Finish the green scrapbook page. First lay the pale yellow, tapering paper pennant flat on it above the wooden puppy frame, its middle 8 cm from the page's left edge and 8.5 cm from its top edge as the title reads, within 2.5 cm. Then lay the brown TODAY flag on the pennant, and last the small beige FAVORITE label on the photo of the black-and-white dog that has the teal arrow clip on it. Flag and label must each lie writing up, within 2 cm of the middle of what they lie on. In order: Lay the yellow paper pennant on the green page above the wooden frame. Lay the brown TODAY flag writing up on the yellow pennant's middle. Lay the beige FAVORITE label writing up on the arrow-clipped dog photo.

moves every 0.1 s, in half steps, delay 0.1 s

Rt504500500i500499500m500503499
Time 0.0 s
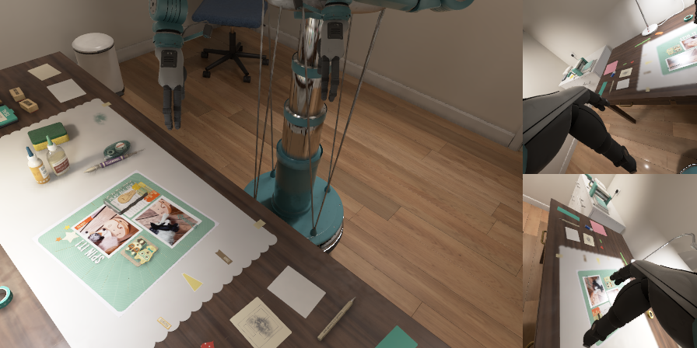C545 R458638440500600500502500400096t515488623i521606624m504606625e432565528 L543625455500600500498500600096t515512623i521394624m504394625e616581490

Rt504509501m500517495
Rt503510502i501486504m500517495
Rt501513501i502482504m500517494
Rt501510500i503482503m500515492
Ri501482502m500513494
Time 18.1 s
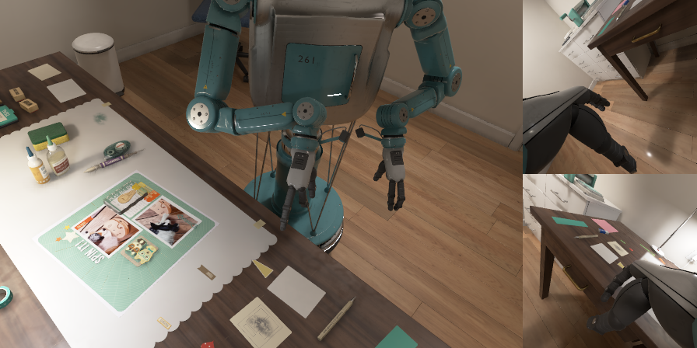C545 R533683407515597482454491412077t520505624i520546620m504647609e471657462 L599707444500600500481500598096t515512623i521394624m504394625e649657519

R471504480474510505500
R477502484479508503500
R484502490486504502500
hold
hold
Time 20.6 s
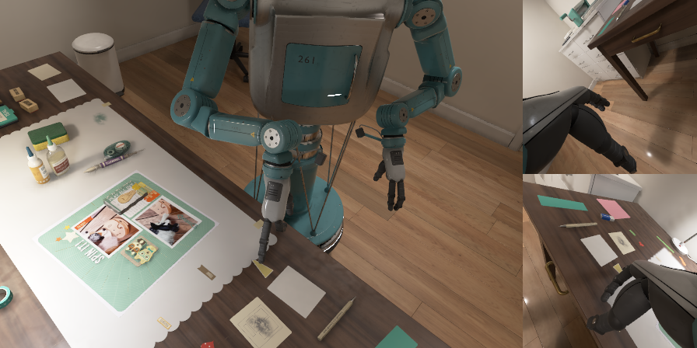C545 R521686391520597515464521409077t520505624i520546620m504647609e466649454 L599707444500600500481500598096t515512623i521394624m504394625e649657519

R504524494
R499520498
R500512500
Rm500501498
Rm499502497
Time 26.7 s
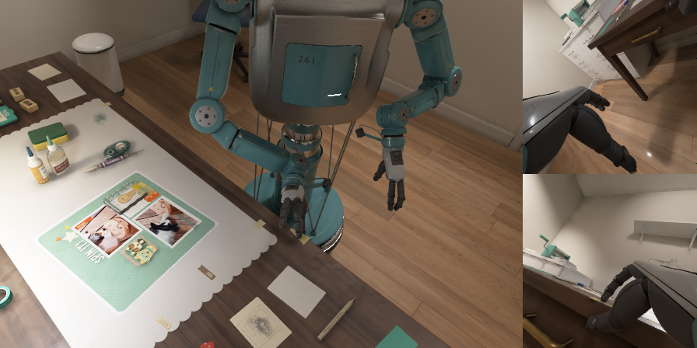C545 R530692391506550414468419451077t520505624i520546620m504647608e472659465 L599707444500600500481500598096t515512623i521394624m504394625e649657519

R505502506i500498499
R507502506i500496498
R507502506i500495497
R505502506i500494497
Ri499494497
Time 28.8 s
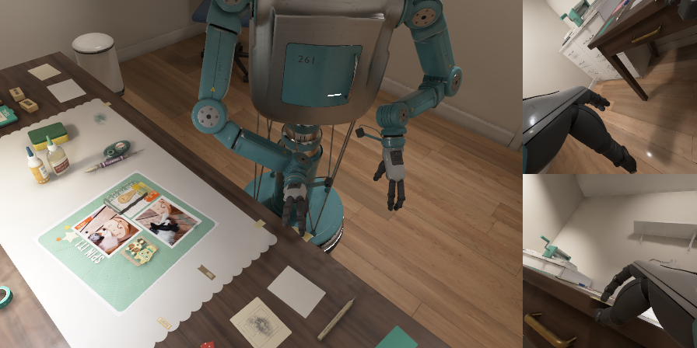C545 R532691393506550414468419451060t517521625i521545620m504647608e473660466 L599707444500600500481500598096t515512623i521394624m504394625e649657519

Rt500510499
Rt499510498
Rt499510498
Rt499510498
Rt499509499
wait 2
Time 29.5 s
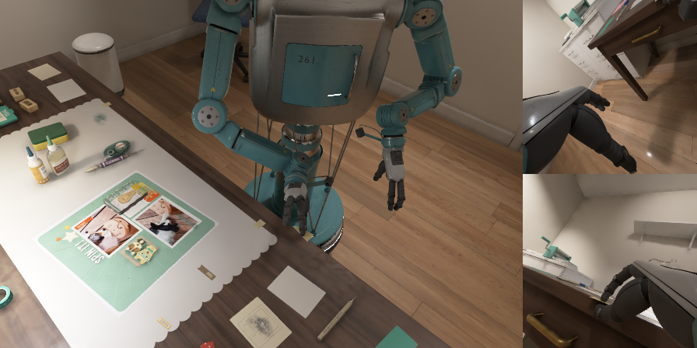C545 R533692393507550414467419451054t518527625i521545620m504647608e473660466 L599707444500600500481500598096t515512623i521394624m504394625e649657519

R497502497
R499502498
hold
R500502500
R500502500
R501502502t500505499
Rt501505499
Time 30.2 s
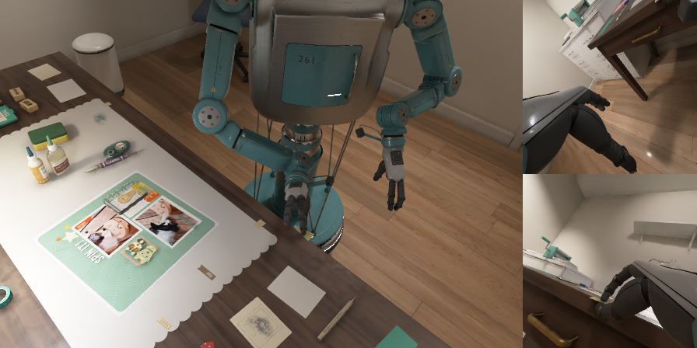C545 R533691394506550414467419451050t518531624i521545619m504647608e474660466 L599707444500600500481500598096t515512623i521394624m504394625e649657519

R501502502t501505499
Rt501505499
R501502502t501505499
R501500502t501505499
R500498500t502505499
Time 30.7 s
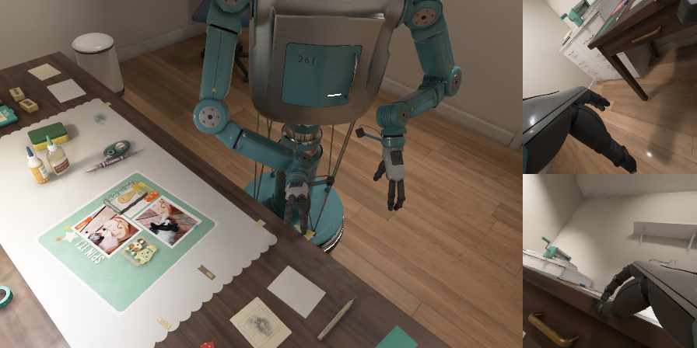C545 R533691394506550413467419451047t519534624i521545619m504647608e474660466 L599707444500600500481500598096t515512623i521394624m504394625e649657519

R499494498t502506499
R499488498
R500482500t501507498
R500478500
R500474500e489492490
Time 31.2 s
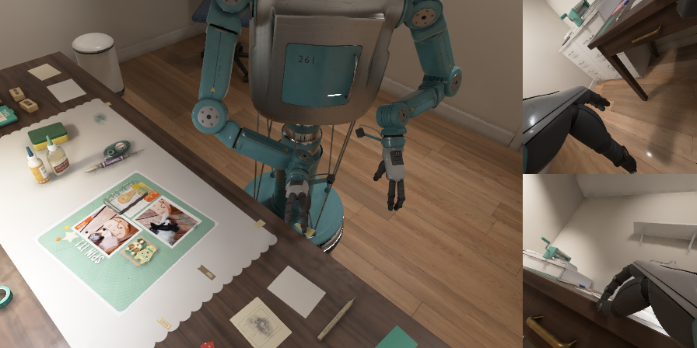C545 R533689394506550414468419451046t520535624i521545619m504647608e473660466 L599707444500600500481500598096t515512623i521394624m504394625e649657519

R500478500
hold
hold
hold
R480494494504502498500
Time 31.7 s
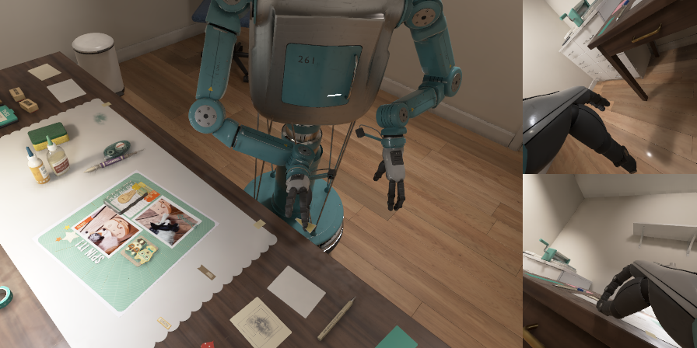C545 R533685394506550414468419451046t520535624i521544619m504647608e472659465 L599707444500600500481500598096t515512623i521394624m504394625e649657519

R454488486506504495500
R429484479508506494500
R414482475512508492500e434472499
R404478471514510492500e425464499
R396476468514510492500e425462503
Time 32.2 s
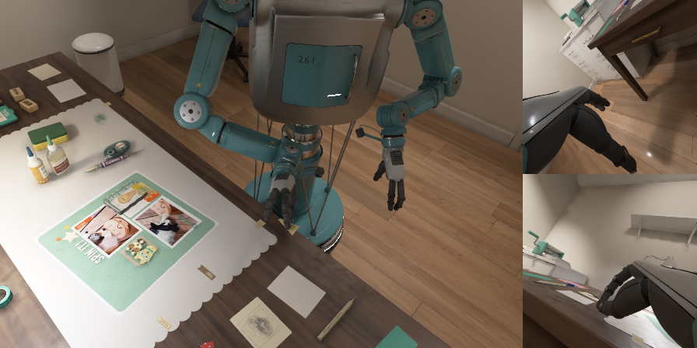C545 R520682390505555417462424447046t520535624i521544619m504647608e461655465 L599707444500600500481500598096t515512623i521394624m504394625e649657519

R393480467513510494500e425460508
R391484468513510494500e430456510
R391488468510508493500e434454515
R391492468508506494500e438454517
R391498468505504498500e445456519
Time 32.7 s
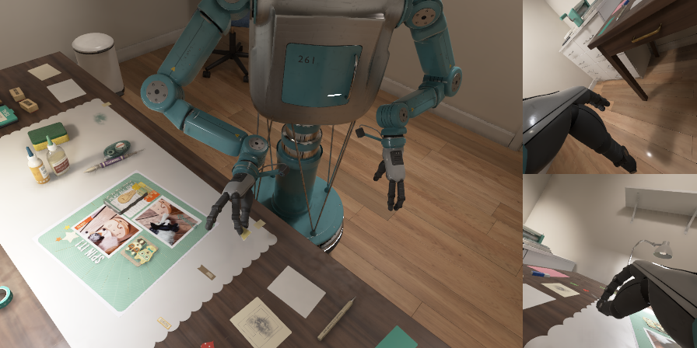C545 R489678381502565424452434442046t520535624i521544619m504647608e438642468 L599707444500600500481500598096t515512623i521394624m504394625e649657519

R391502468504504498500e451458518
R391504468e458460519
R391506468504502498500e464464518
R391506468504502498500e470468516
R392506470e476472511
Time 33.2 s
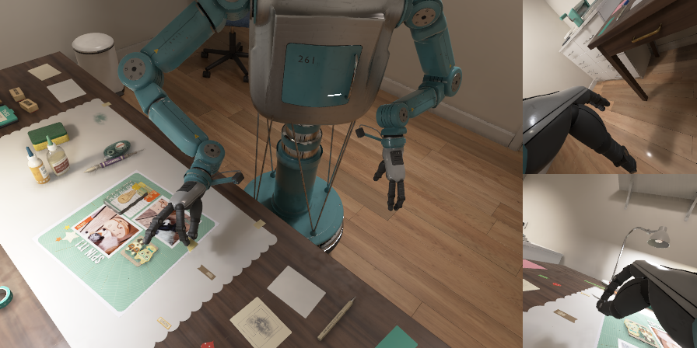C545 R464679374501567426450436441046t520535624i521544619m504647608e429634472 L599707444500600500481500598096t515512623i521394624m504394625e649657519

R395506471502502499500e482476508
R402510472502502499500e489484505
R425522479502502499500e499498498
R450534487502502499500
R475538494
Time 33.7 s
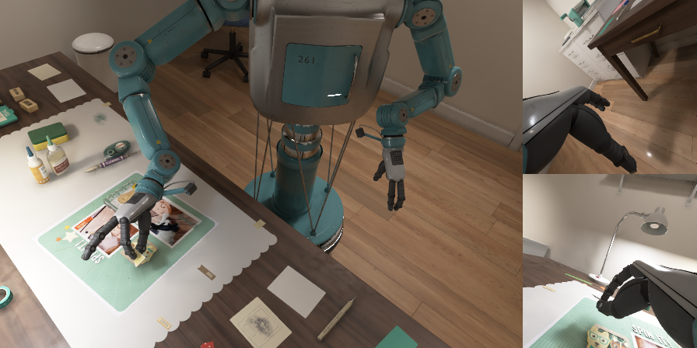C545 R437683366501569428449438441046t520535624i521544619m504647608e426629473 L599707444500600500481500598096t515512623i521394624m504394625e649657519

R490532498
R500518500
hold
hold
hold
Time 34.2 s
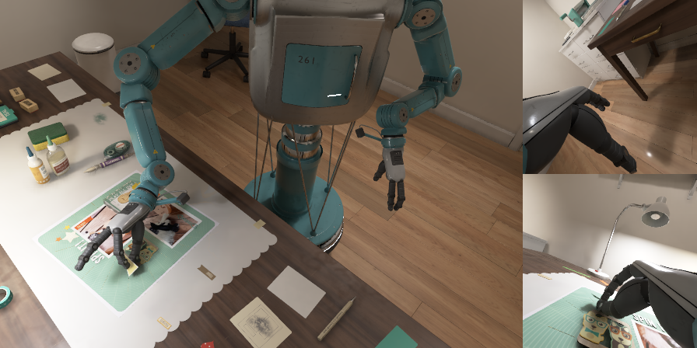C545 R435688365501569428448438441046t520535624i521544619m504647608e428632472 L599707444500600500481500598096t515512623i521394624m504394625e649657519

Rt501500500i500506503m500494505
hold
Ri500506503m500494505
Ri500506503m500494505
Ri500506502
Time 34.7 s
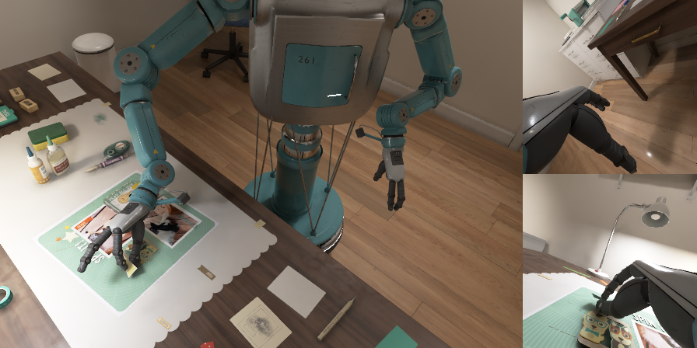C545 R435688365501569428448438441046t520535624i521551622m504641613e428632472 L599707444500600500481500598096t515512623i521394624m504394625e649657519

Rt499500500i500506502
Ri501506502
hold
Ri500502501
hold
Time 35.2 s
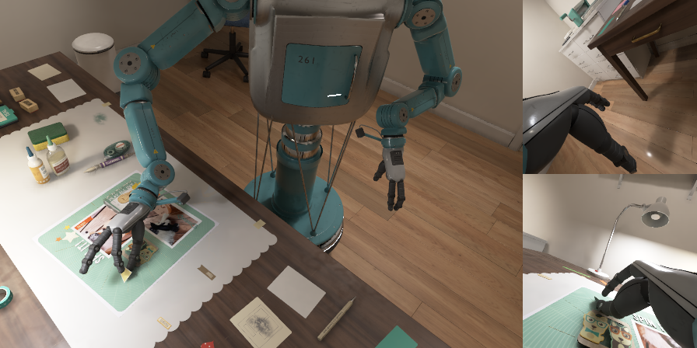C545 R435688365501569428448438441049t520535624i521560626m504637617e428632472 L599707444500600500481500598096t515512623i521394624m504394625e649657519

hold
R502498504
R505494506
R509490511
R512486512
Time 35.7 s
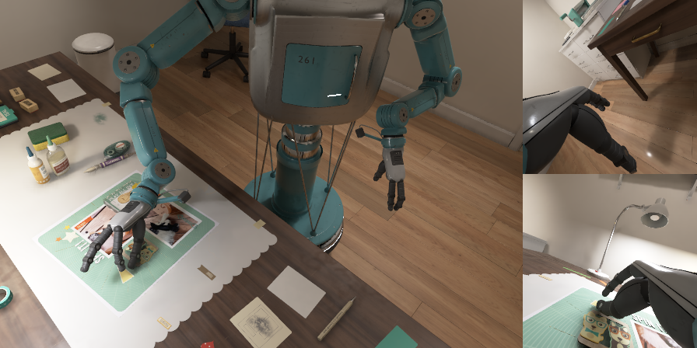C545 R436687367501569428448438441049t520535624i521560626m504637617e427631473 L599707444500600500481500598096t515512623i521394624m504394625e649657519

R512474512
R515462513502500499500
R529458520510498498500
R543462527520494495500
R555476530529492496500
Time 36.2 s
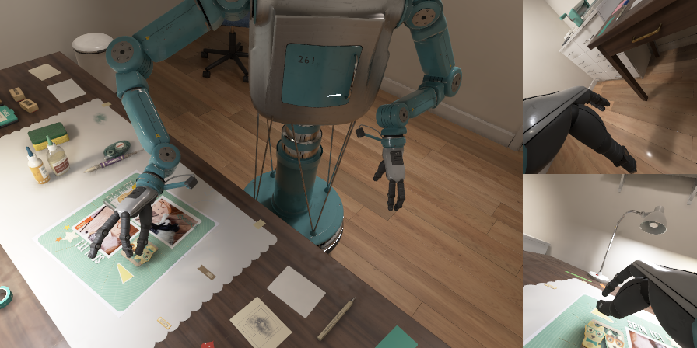C545 R443678372503574433448444436049t520535624i521560626m504637617e422625476 L599707444500600500481500598096t515512623i521394624m504394625e649657519

R562492529533492496500
R565502528537490494500e496474486
R565504528539490493500
R565502528539490493500
R566506529539490493500
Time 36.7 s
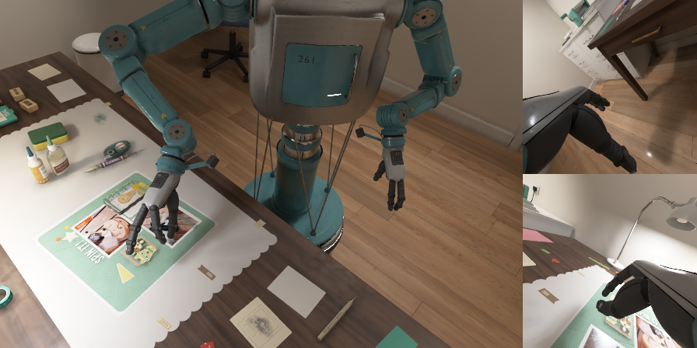C545 R459678380511591460452470418049t520535624i521560626m504636617e421619473 L599707444500600500481500598096t515512623i521394624m504394625e649657519

R566504529538490496500
R566504529538490496500
R565504528537490494500
R564506526537490494500e521496460
R559506524535492495500e525496458
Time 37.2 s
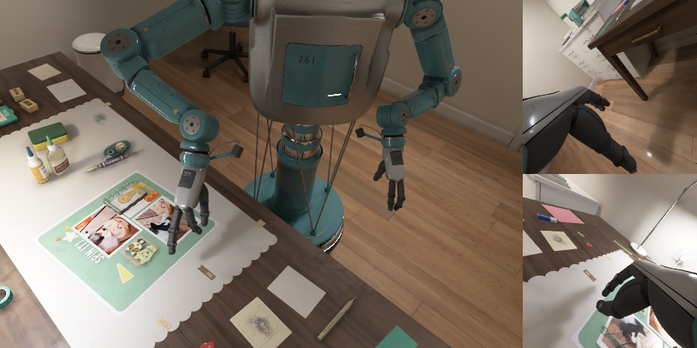C545 R477680389517598493459501409049t519535624i521560626m504636617e426618465 L599707444500600500481500598096t515512623i521394624m504394625e649657519

R554506522532494494500
R542504520526494495500
R531502515518494496500
R517500508
R507500501504500500500
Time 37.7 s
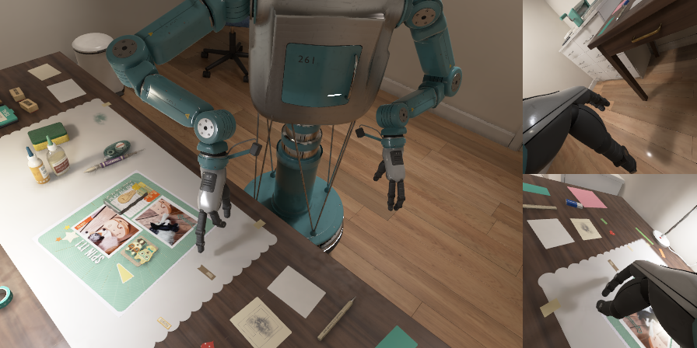C545 R487681394520597514464520409049t519535624i521560626m504636617e430619458 L599707444500600500481500598096t515512623i521394624m504394625e649657519

hold
R499500498500500500500
hold
hold
Rt501495500i500493498m500506495
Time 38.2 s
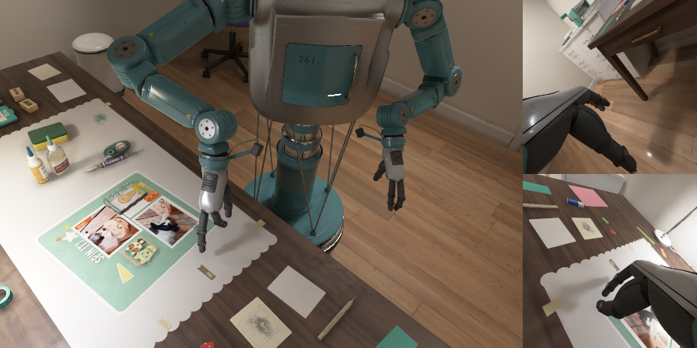C545 R487681394520597515464521409049t519535624i521560626m504636617e431619458 L599707444500600500481500598096t515512623i521394624m504394625e649657519

Rt502490502
Rt502489502i500493498m500506496
Rt501489501i500494497m500506495
Rt500492500i500495498
Rt500493500i500496498
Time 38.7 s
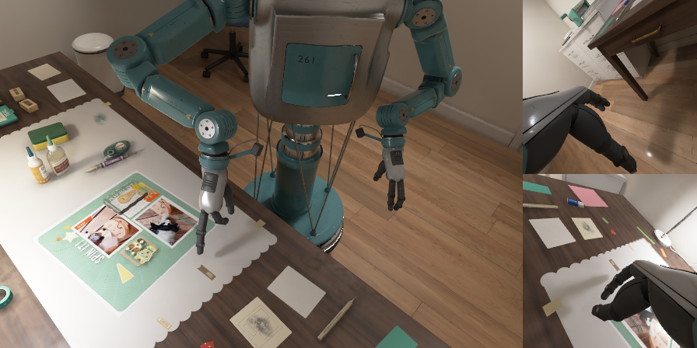C545 R487681394520597515464521409062t521521626i521549622m504646609e431619458 L599707444500600500481500598096t515512623i521394624m504394625e649657519

Rt499492500i500497498
Rt499492500
Rt499493500i500498499
Rt499494499
Rt499494499
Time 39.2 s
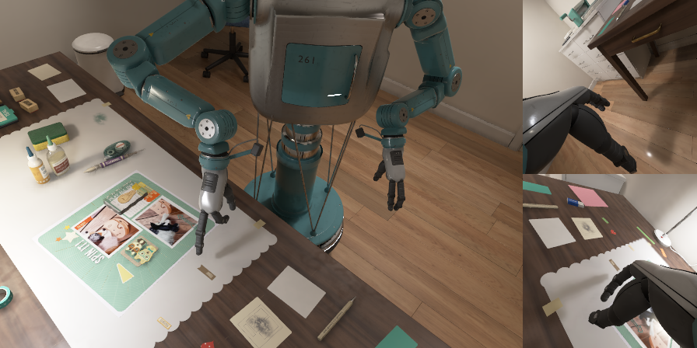C545 R487681394520597515464521409070t520511626i521546620m504647608e431619458 L599707444500600500481500598096t515512623i521394624m504394625e649657519

Rt499494499
hold
R504502494
R510508484
R516516473
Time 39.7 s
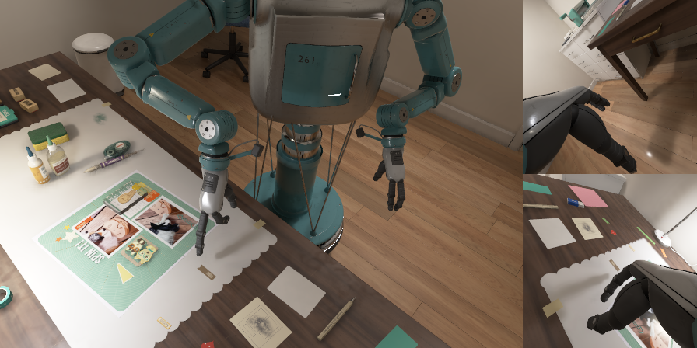C545 R487681394520597515464521409076t519505625i521545620m504647608e431619457 L599707444500600500481500598096t515512623i521394624m504394625e649657519

R518520468
R515524471
R511526480
R507526490
R503522497
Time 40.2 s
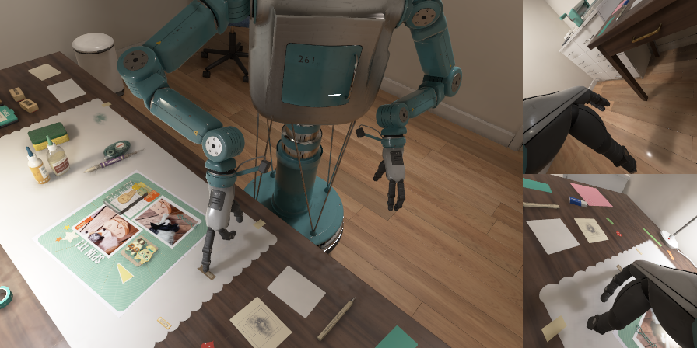C545 R491687387520597515464521409076t519505625i521545620m504647608e437622453 L599707444500600500481500598096t515512623i521394624m504394625e649657519

R505516498
R512508492
R522506486m500498503
R529504482m500495505
R533504481m501493507e529500476
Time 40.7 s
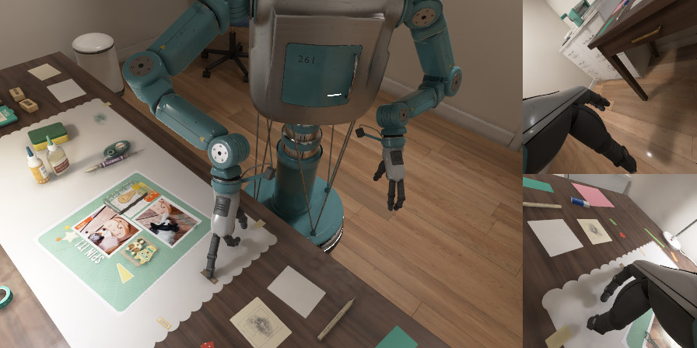C545 R495689384519597513464520409078t519505625i521545620m504649606e442625450 L599707444500600500481500598096t515512623i521394624m504394625e649657519

R533504481m501494506
R536506482m502495505
R536506482m502497503
R536506482m503500500
R535506486m502502497
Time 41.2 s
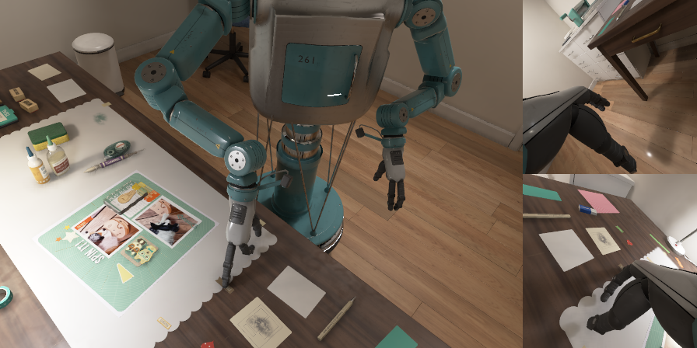C545 R504689378519597513464519409077t519505625i521545620m505648608e450625444 L599707444500600500481500598096t515512623i521394624m504394625e649657519

R535506495m501503496
R535504508m499502497
R532502518m497498502
R529502526m496493507
R528502529m496492508
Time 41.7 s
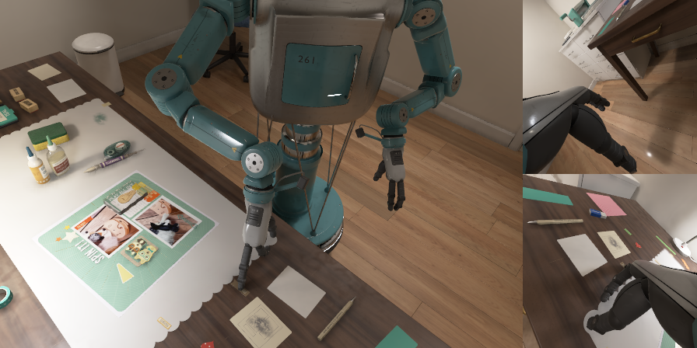C545 R512690380520597514464520409079t519505625i521545620m504652603e454627442 L599707444500600500481500598096t515512623i521394624m504394625e649657519

R527502530m497492508
R527504530m499492508
R527504530m502492508e507502497
R529506531m504493506
R527506531m505495504
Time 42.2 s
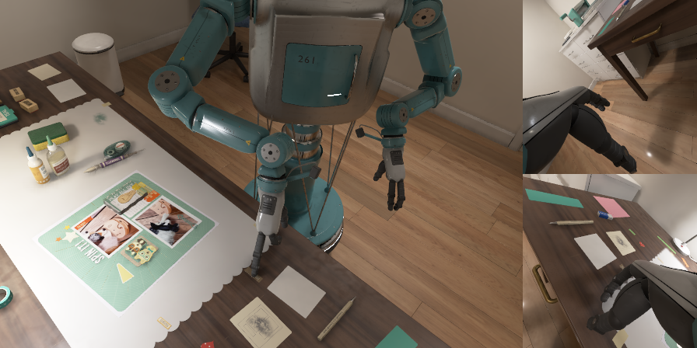C545 R519689388519597512464519409076t519505625i521545620m504647609e456628442 L599707444500600500481500598096t515512623i521394624m504394625e649657519

R527506531m505499501
R527506531m502499500
R528506529m498500499
R528504529m493501499
R527504530m492498502
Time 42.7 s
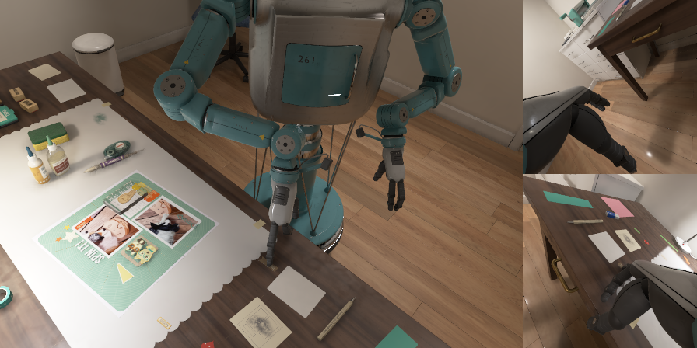C545 R526690395519597513464520409078t519505625i521545620m506649606e459631442 L599707444500600500481500598096t515512623i521394624m504394625e649657519

R527502530m492495505
R527502530m495492507
R527504531m499492508
R527506531m505492508
R527506531m508492507e518504496
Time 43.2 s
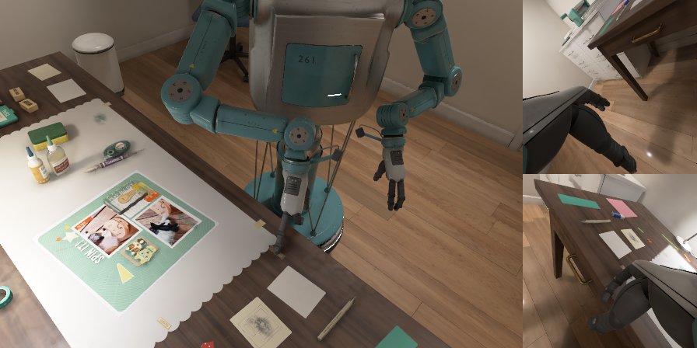C545 R533689403519597513464519409077t519505625i521545620m500648608e463633442 L599707444500600500481500598096t515512623i521394624m504394625e649657519

R527506531m508495505
R528506529m505496503
R527506531
R527506530m502496503
R526504528m503496504
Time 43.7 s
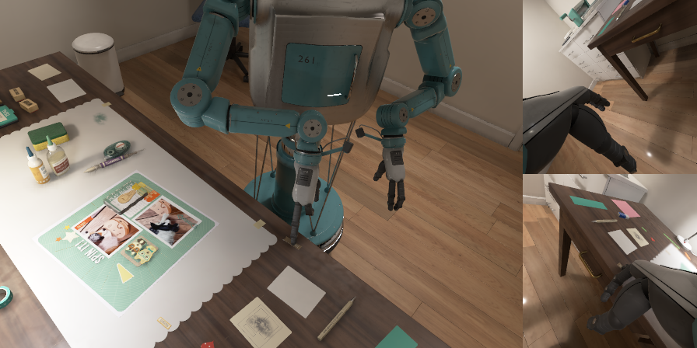C545 R540689410519597513464519409076t519505625i521545620m510647608e468635441 L599707444500600500481500598096t515512623i521394624m504394625e649657519

R522504523m504496504
R515496518
R506480508m503495503
R497468499497502499500m503496503
R487466491487508501500m503499501
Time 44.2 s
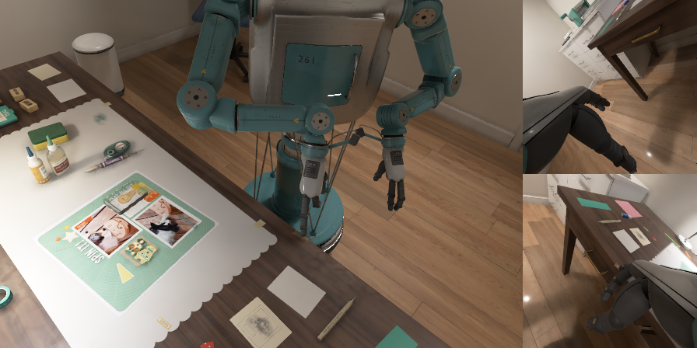C545 R543687414520597513464520409074t519505625i521545620m515642612e470636441 L599707444500600500481500598096t515512623i521394624m504394625e649657519

R476476485479512503500m501500500
R469490479473514503500e483494501
R465500476469516503500e484498503
R465502476466518502500
R465502476467518504500
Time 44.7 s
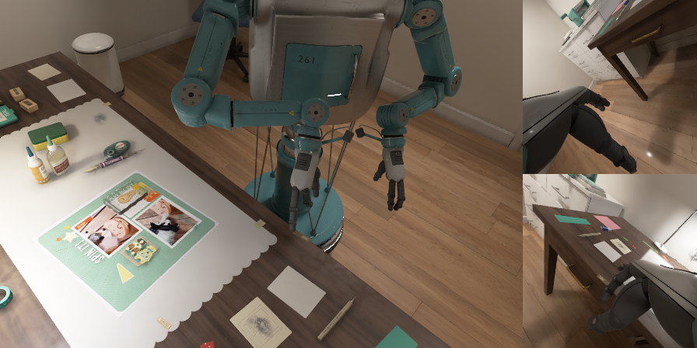C545 R535683407518597486451496413074t519505625i521545620m517642612e466635442 L599707444500600500481500598096t515512623i521394624m504394625e649657519

R469502479469516503500
R474504481473514503500
R477504484479510503500
R484502490486508502500
hold
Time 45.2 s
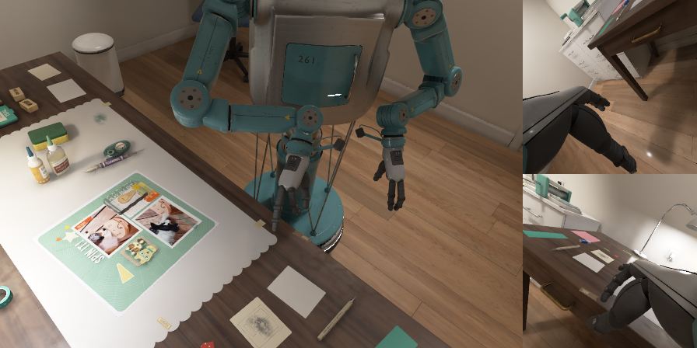C545 R529683402513592463442477422074t519505625i521545620m517642612e465637444 L599707444500600500481500598096t515512623i521394624m504394625e649657519

hold
hold
R503502497492498501500
R504504494482496504500
R506508493475494507500e511504500
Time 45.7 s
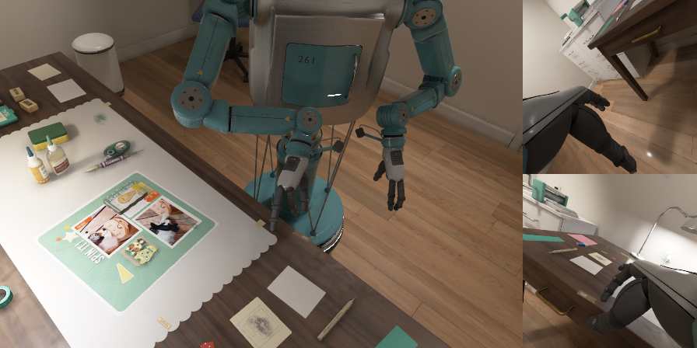C545 R529683401512590457443471423074t519505625i521545620m517642612e466638444 L599707444500600500481500598096t515512623i521394624m504394625e649657519

R507510490471494509500e515504500
R508510490468494508500e518508501
R508510490467492509500
R508510490467492509500
R508510488467492509500
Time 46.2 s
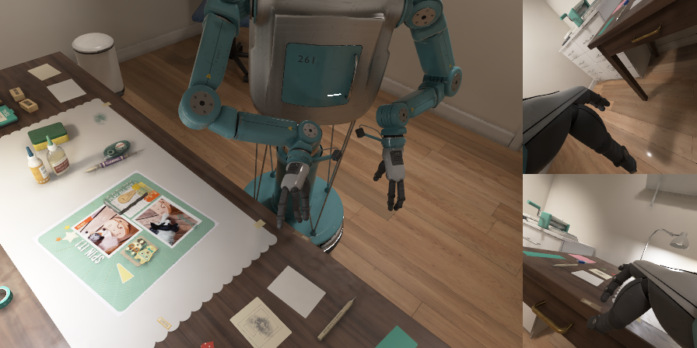C545 R531685397509575434451446432074t519505625i521545620m517642612e471640444 L599707444500600500481500598096t515512623i521394624m504394625e649657519

R508512488467492509500
R508510488467492509500e517528519
R507510490468494508500e513534525
R505510491474494505500e510532526
R502512490480496505500e507524521
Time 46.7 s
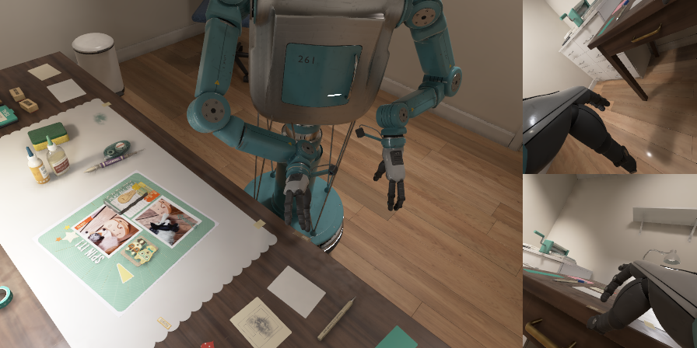C545 R533687394509554416459425447074t519505625i521545620m517642612e475647449 L599707444500600500481500598096t515512623i521394624m504394625e649657519

R499514492486496504500e506518517
R497516493492498501500e505516515
R495516494e502514514
R497518497
R499514498
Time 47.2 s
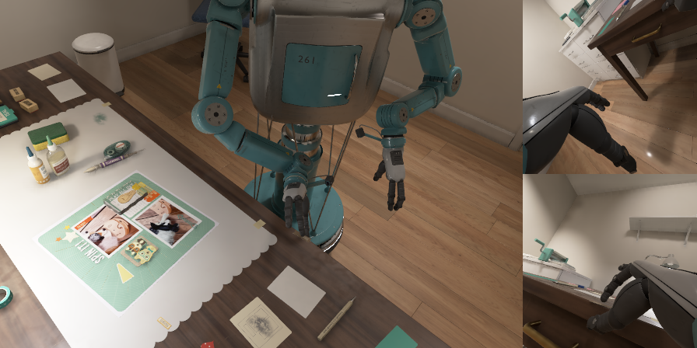C545 R532691392510548413461421452074t519505625i521545620m517642612e476651453 L599707444500600500481500598096t515512623i521394624m504394625e649657519

R503508503
Ri499500499
R502502504
Ri499498499
Ri500496498
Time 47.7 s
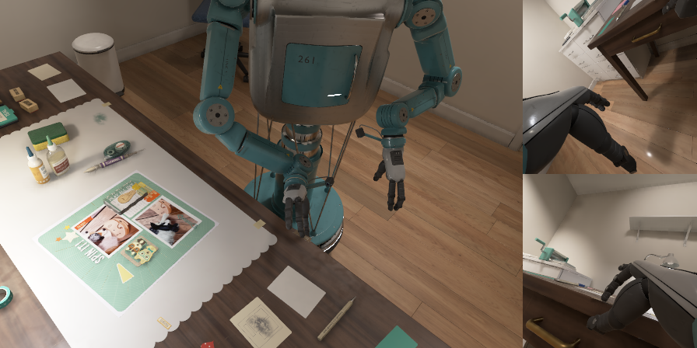C545 R533692392510548413461421452075t519505625i520547620m517642612e477652453 L599707444500600500481500598096t515512623i521394624m504394625e649657519

Ri500495498
Ri500494497
Rt500511500i500499500
Rt497511501i500500501
Rt497511501i500498499
Rt498511500i500496498
Rt500510500
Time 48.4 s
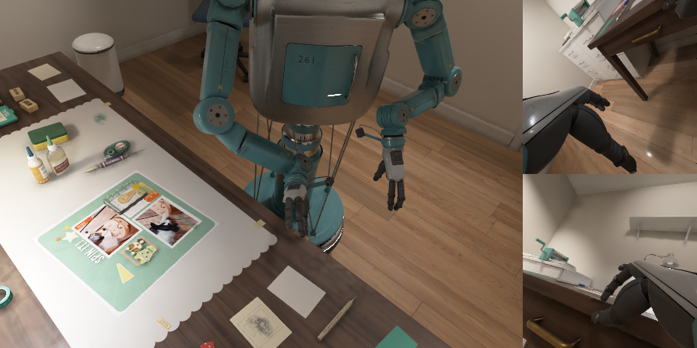C545 R533692393510548413461421452064t517516626i521547621m517642612e477652454 L599707444500600500481500598096t515512623i521394624m504394625e649657519

Rt501510500i499495498
Rt501510499i499495497
Rt500510499
Rt499510499
Rt498510499i500494497
hold
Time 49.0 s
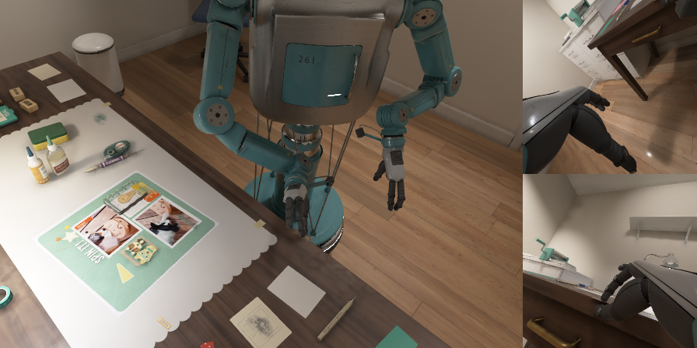C545 R533692393510548413461421452054t518526626i520547620m517642612e477652454 L599707444500600500481500598096t515512623i521394624m504394625e649657519

Rt499509498
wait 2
Rt500507499
R498502496
R499502498
R500502500t501506499i499498499
R500502500i499498498
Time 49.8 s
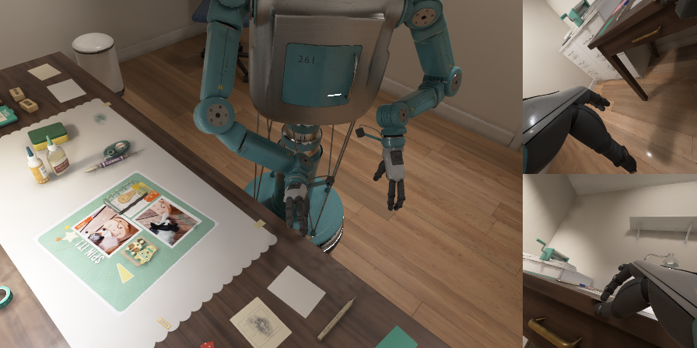C545 R533692393510548413461421452050t519529626i521546620m517642612e477652454 L599707444500600500481500598096t515512623i521394624m504394625e649657519

R500502500t500505499i499497498
R501502502t499506499i499495497
R503502501t498507499
R503502501t497507498
R501502502t498507498
